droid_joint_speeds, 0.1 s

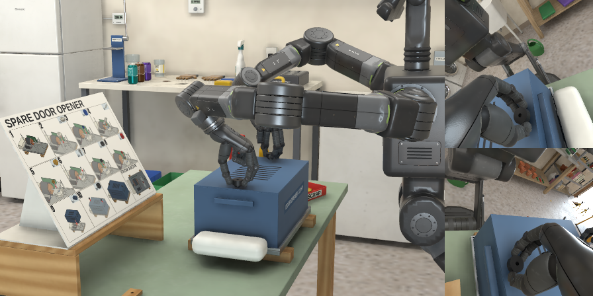R joints 116 29 -121 94 -30 69 87, 391 -80 201, 0 -1 -100, -70 71 -1, 22, tips 13 27 124, 24 66 125, 6 63 125, -10 42 56, -22 42 51. L joints 102 39 -103 82 129 -107 -124, 420 219 202, 0 -1 -100, 98 19 0, 22, tips 16 -28 125, 25 -64 126, 6 -66 126, -10 -42 56, -22 -42 51. Torso joints 298. Base. Camera 75 1726 630, 24 -95 -22, -97 -25 0

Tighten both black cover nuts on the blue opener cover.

[0.00, -0.01, 0.00, -0.01, 0.01, 0.00, 0.00, 0.72, 0.004, -0.028, 0.001, 0.000, 0.025, 0.000, 0.000, 0.028, 0.000, 0.000, 0.000, 0.000, 0.000, 0.000, 0.000, 0.00, 0.00, 0.00, -0.01, 0.00, 0.00, -0.01, 0.72, -0.002, 0.024, 0.000, 0.001, -0.027, 0.000, 0.000, -0.027, 0.000, 0.000, 0.000, 0.000, 0.000, 0.000, 0.000, 0.000, 0.000, 0.000, 0.00]
